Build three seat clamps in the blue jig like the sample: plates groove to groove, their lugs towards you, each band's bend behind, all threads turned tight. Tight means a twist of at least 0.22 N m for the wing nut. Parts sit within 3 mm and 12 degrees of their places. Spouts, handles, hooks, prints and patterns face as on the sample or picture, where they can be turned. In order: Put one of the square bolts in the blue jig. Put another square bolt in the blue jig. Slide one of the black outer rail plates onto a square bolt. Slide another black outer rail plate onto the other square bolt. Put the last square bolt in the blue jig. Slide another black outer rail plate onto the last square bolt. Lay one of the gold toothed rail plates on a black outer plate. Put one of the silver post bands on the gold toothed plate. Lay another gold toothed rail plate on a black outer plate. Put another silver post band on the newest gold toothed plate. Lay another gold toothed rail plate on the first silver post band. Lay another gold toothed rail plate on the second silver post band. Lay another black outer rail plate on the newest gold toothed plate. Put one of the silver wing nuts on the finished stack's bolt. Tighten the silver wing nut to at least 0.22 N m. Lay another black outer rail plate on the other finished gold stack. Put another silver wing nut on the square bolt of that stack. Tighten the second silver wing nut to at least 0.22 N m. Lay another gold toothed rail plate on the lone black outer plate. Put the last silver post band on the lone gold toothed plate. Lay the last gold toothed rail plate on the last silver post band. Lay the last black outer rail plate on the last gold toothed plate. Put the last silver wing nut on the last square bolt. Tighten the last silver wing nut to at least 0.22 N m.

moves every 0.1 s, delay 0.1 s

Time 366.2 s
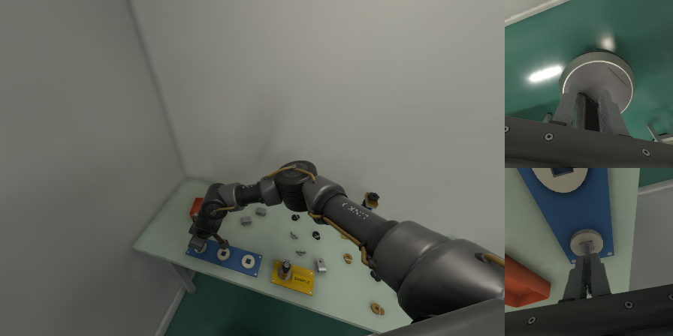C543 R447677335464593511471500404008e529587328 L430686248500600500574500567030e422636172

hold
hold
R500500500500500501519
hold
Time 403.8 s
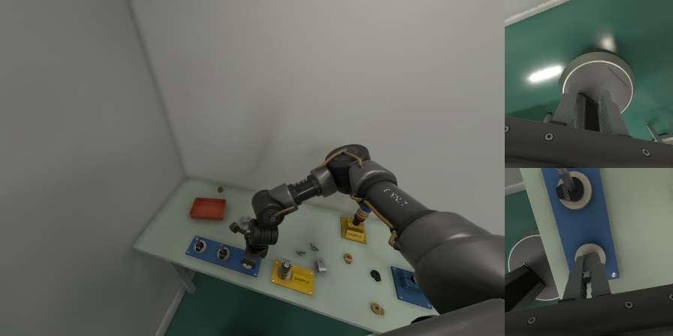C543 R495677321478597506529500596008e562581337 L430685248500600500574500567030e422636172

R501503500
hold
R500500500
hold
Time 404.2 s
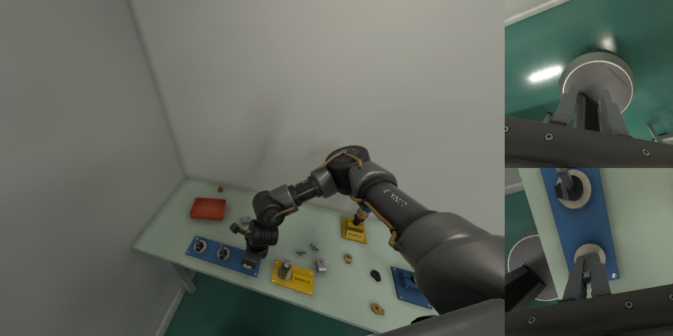C543 R496678321478597506529500596008e562582337 L430685248500600500574500567030e422636172

R500500500500500499519
hold
hold
hold
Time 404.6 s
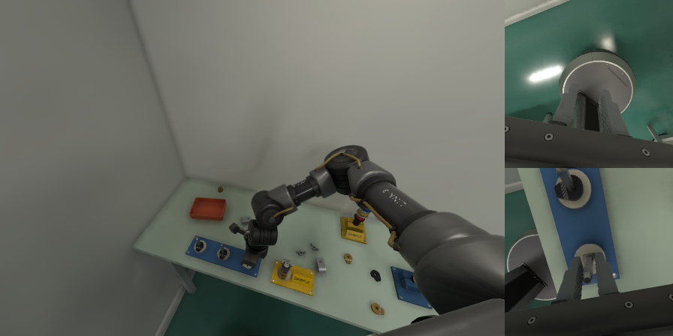C543 R496678321479598506529500596027e561582337 L430685248500600500574500567030e422636172

R500497500
R500483500
R501467499500501500526
R506457498499509499500
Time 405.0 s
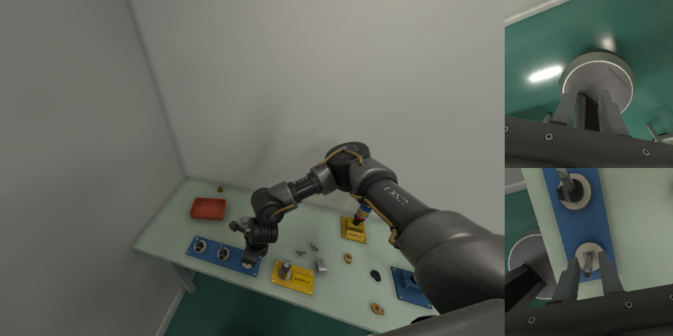C543 R495673321479597506529500596033e561580337 L430685248500600500574500567030e422636171

R515457495499519498500
R534470489498530497500
R552485483497539496500e515482503
R563496480496543496500
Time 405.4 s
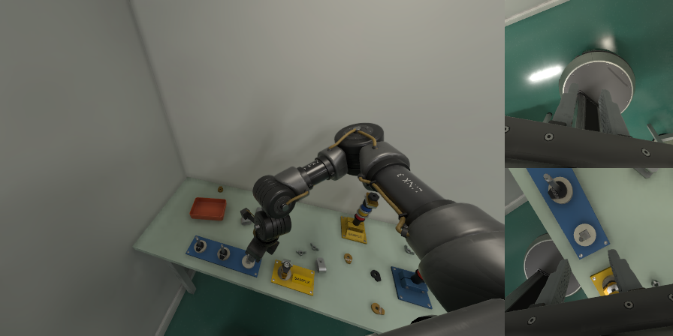C543 R507658318485598511560501580053e564568340 L430686248500600500574500567030e423636172

R566503478495544496500e520489499
R566506477494545496500e526492498
R566506477494546497500e539499495
R566506476494545499500
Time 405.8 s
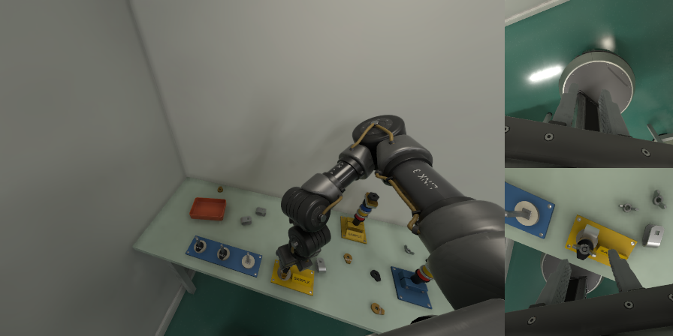C543 R538659307498600509599501517053e580563339 L430685248500600500574500567030e422636172

R566506475494545500500e572510479
R564506476494544500500
R564505476494545501500
R561505477495543503500
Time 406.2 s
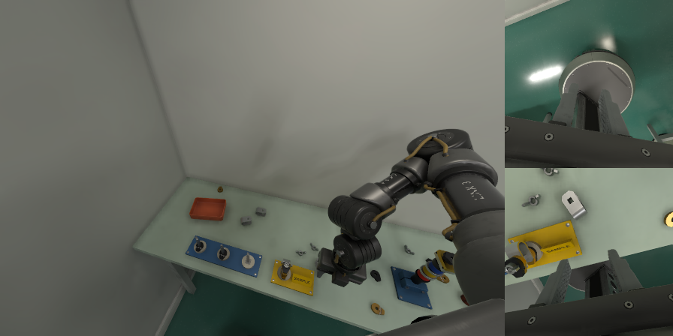C543 R563661298500600501591501459053e604566330 L430685248500600500574500567030e422636171

R560505477496542503500
R558504478496541504500
R557504479497541504500
R557504479498542505500
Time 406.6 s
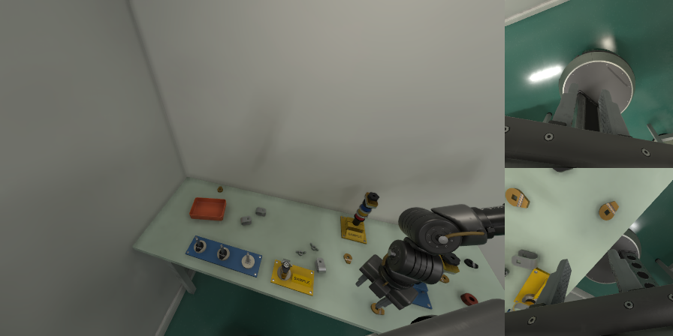C543 R589663289493600497547500412053e644564295 L430685248500600500574500567030e422636172

R559504479499543505500
R562504480500544505500e514477406
R564504480501545505500e503478419
R564504487502544505500e497483436
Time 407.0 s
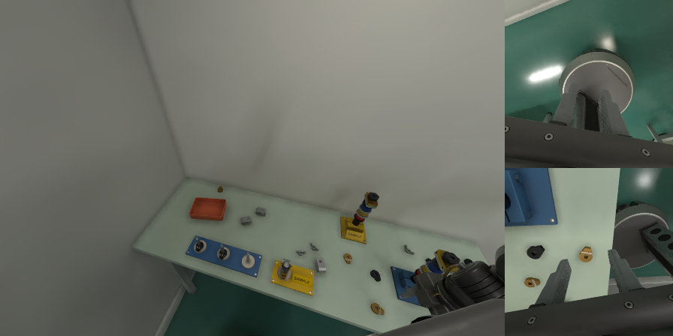C543 R615665280485599503483500401053e658555250 L430685248500600500574500567030e422636172

R565505496502544505500e494493451 Le501501500
R563505510503544504500e495504471
R562504524504544503500e498510485
R560504533505544503500e500514499
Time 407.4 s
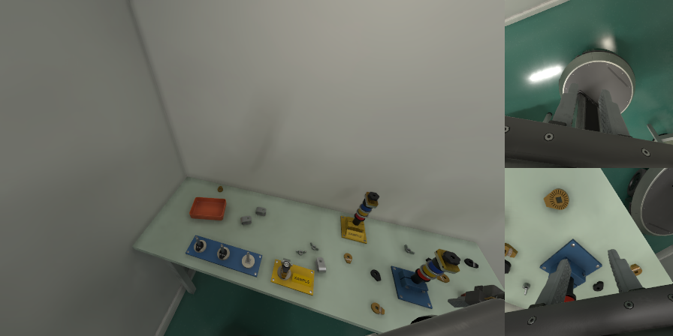C543 R644666281484597518424500434053e656551228 L430685248500600500574500567030e422636172

R558505538505544502500e501519507
R556504541505544501500
R557503541505544500500
R558504541506544498500
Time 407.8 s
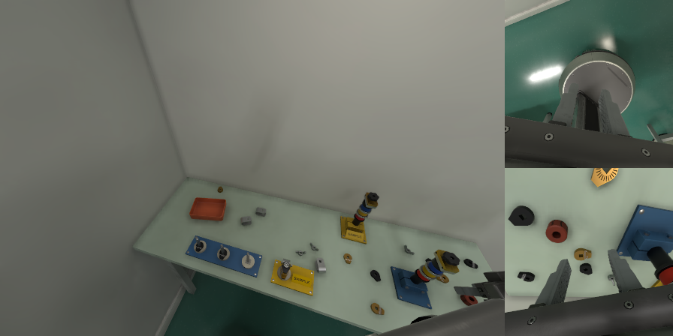C543 R669669297498595532400499497053e656559230 L430686248500600500574500567030e422636172

R557504540505544497500
R546503531504535497500e501515532
R528502520502521498500
R518501512501514498500
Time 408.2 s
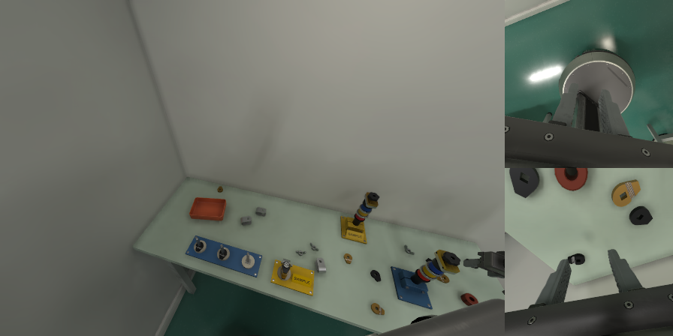C543 R692671312520592533415499553053e657567245 L430685248500600500574500567030e422636171

R517498510501512497500e501487530
R515500510501511498500e500478540
R513504510501511499500e498485541
R514504511501512499500e496495533
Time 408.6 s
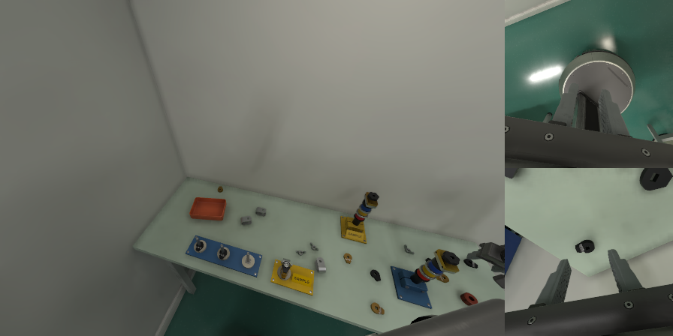C543 R699671316527591531425500566053e657562256 L430685248500600500574500567030e422636172

R516507510501514499500e493501537
R517514510502516498500e488508545
R513514508501513498500e488511535
R504509504
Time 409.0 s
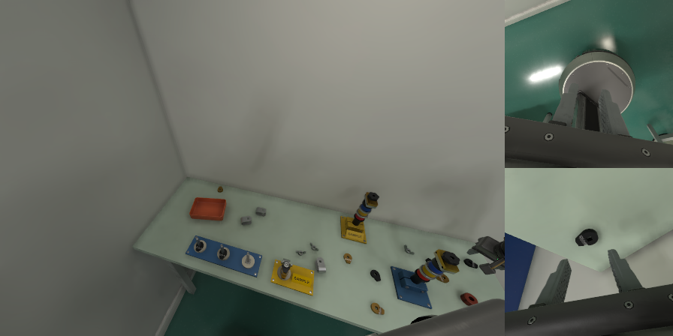C543 R705676321535590526440500580053e654562274 L430685248500600500574500567030e422636172

R501501500
hold
hold
hold
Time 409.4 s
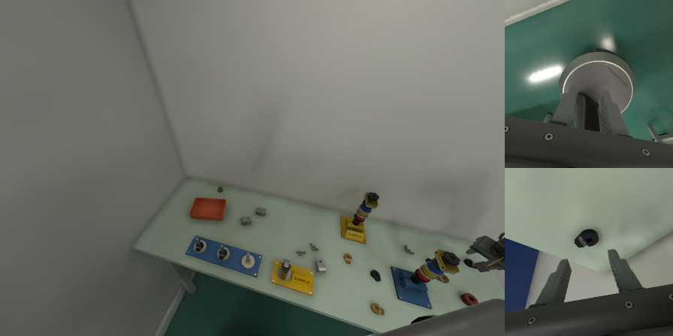C542 R706677321536590525443500582053e652564278 L430685248500600500574500567030e422636172

R500512501496500506500
R500523500493500511500
R499523500494499508500
R499516499497500503460
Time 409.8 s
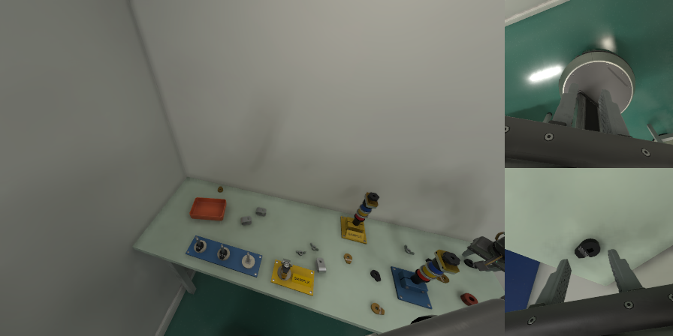C543 R706683321527595519443500582053e649570283 L430685248500600500574500567030e422636171

R499508499500500501460
R499502499501500500460
R500500500500500500460
R500500500500500500490
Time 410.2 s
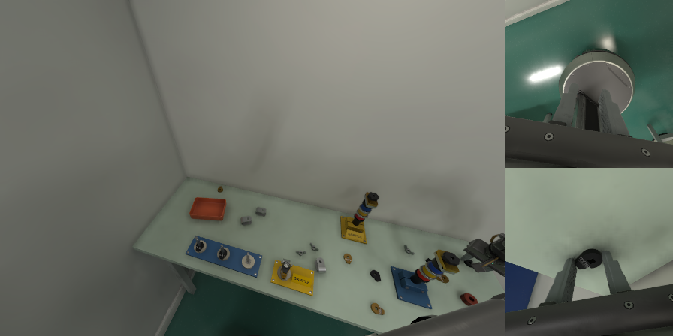C543 R706686321525595518442500582036e647576286 L430685248500600500574500567030e422636172

R500500500500500500490
R500500500500500500490
hold
hold
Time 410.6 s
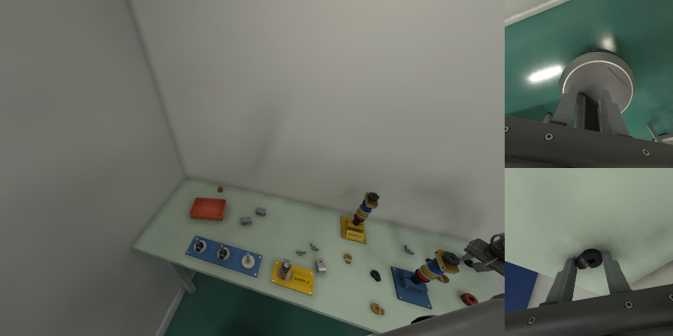C543 R706686321525595518442500582036e646576286 L430685248500600500574500567030e422636172

hold
R497484501500494500500e510481487
R492467501500486500500e519464472
R479456500500476500500e522458456
R467452501500467500500e519462447
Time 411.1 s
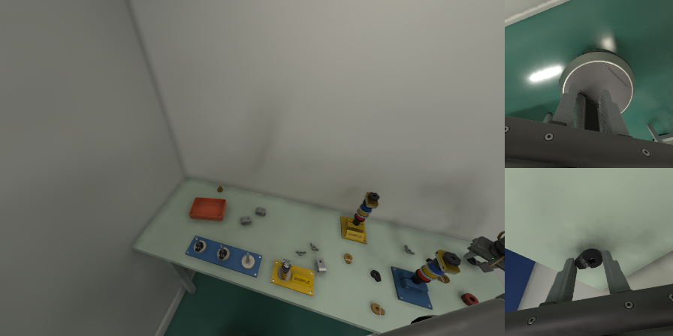C543 R704679321523595520435500576036e650568279 L429685248500600500574500567030e422636171

R460448502500462500500
R457449503500461501500
R456448502500459501500
R455448502499459501500
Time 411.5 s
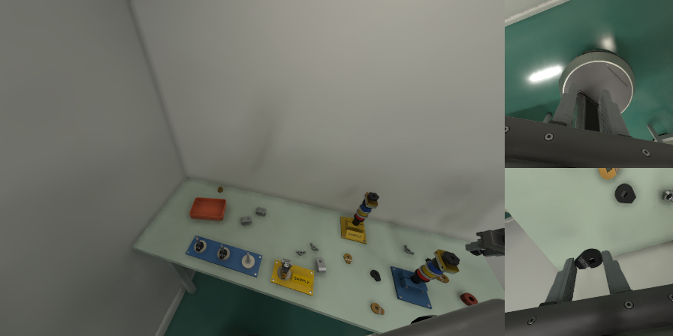C543 R688658322510595530405501532036e657554257 L430686248500600500574500567030e422636172

R453450501499459501500
R450454500500459501500
R444462500500459501500e499490493
R438472499499459501500e500496500
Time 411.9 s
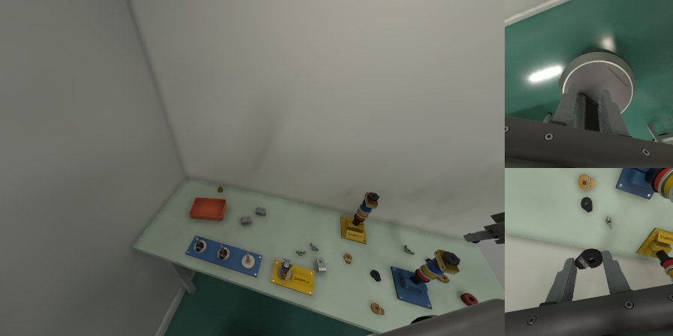C543 R668636322491595530404501470036e658546246 L430686248500600500574500567030e422636172

R434483499499459501500
R432494499499460501500
R430500499499459501500
R430501498499460501500
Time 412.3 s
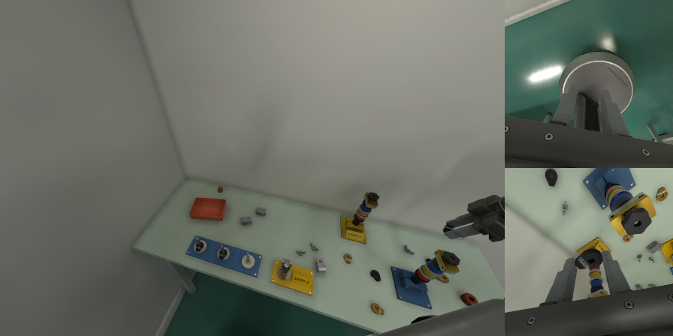C543 R640627321476595519439501421036e657545249 L430685248500600500574500567030e422636172

R431503498499460501500
R431506498500459501500
R432510497499459501500
R434513497499460500500
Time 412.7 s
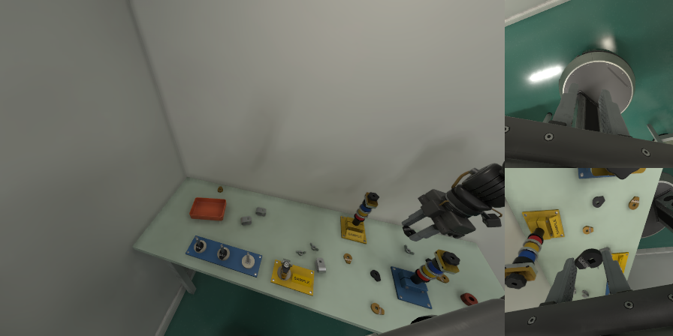C543 R611628320470595502497501400036e656551265 L430685248500600500574500567030e422636172

R435515498500460500500e476527566
R436515498500460501500e468519568
R437515498500460501500e459509570
R437516498500460500500e448499573
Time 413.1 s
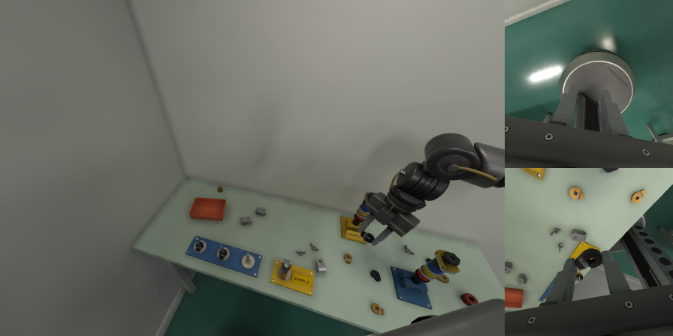C543 R582635319474595483555500416036e646561292 L430685248500600500574500567030e422636171

R438516499500461500500e439492569
R438516499500460500500e427486566
R438516499500459500500e415482561
R439516500500460500500e407482549
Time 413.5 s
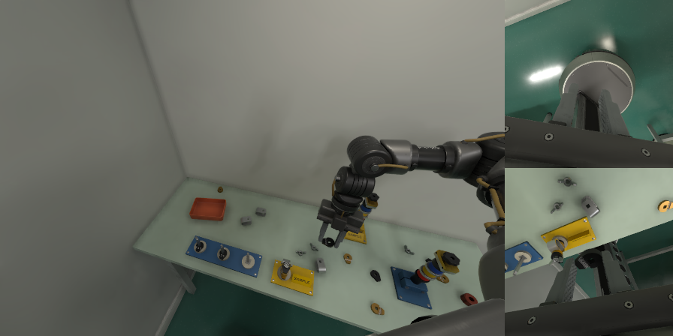C543 R555642318489595471593500464036e618559323 L430686248500600500574500567030e422636171

R440515500500461500500e407493537
R439516500501460500500e404502525
R439516500500460501500e406506514
R439516501500461501500e408507503
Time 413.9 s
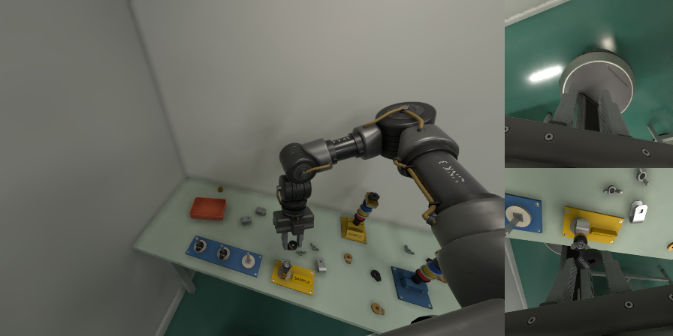C543 R529649318508595470597499524036e577555340 L430685248500600500574500567030e422636172

R441518502501462501500e411506494
R445520502501463500500
R460521501500471500500
R477522500500481501500
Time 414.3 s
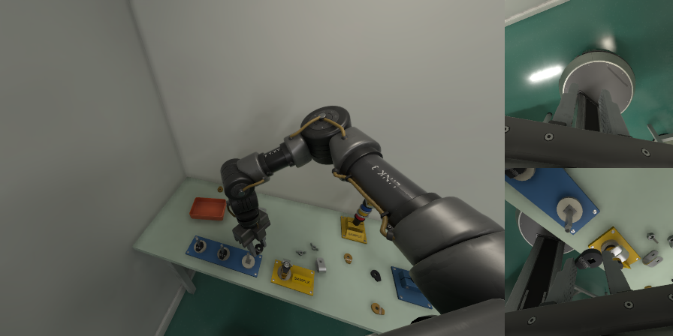C543 R500658319525595480563500578036e532559335 L430685248500600500574500567030e422636172

R492515501501490501500
hold
R501501500500500501500
hold
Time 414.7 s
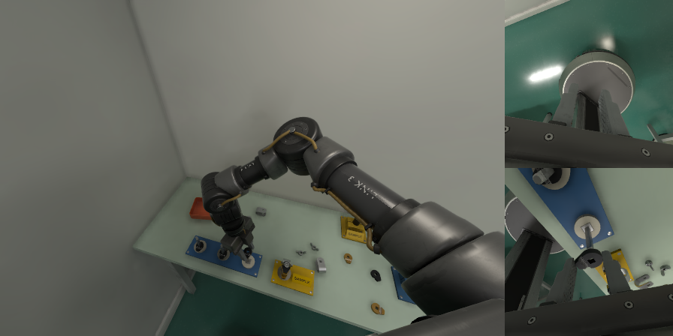C543 R496663319526595485552499585036e527562334 L430685248500600500574500567030e422636172

hold
R500500500
R500502500
R500504500
